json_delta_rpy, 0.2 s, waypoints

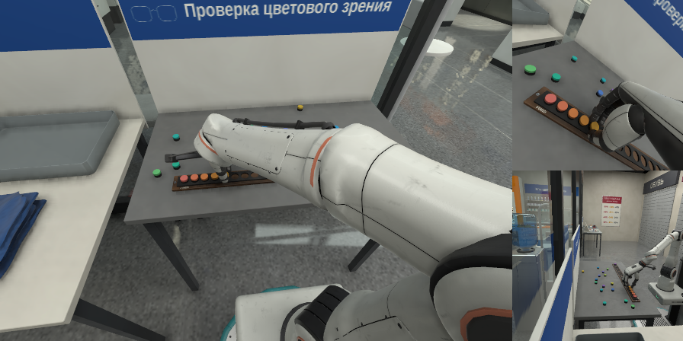R 505 194 37, 5 -1 -100, 100 -1 5, 16, tips 21 45 177, 34 82 178, 9 83 178, -14 60 80, -31 60 72. Base. Camera 19 148 564, 67 -8 -73, -11 -99 0

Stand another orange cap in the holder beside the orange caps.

{"arm": {"position": {"x": 0.3, "y": 0.7, "z": 0.4}, "rotation": {"roll": 0.0, "pitch": 0.2, "yaw": -0.3}, "grip": 0.13, "thumb": {"thumb_x": 0.2, "thumb_y": -0.3, "thumb_z": -0.2}, "index": {"index_x": 0.0, "index_y": 2.0, "index_z": 0.0}, "middle": {"middle_x": 0.0, "middle_y": 2.0, "middle_z": 0.0}, "ring": {"ring_x": -0.5, "ring_y": -0.3, "ring_z": 0.1}, "little": {"little_x": 0.6, "little_y": 0.0, "little_z": -0.2}}, "base": {"forward": -0.2, "left": 0.0, "turn_left": 0.0}}
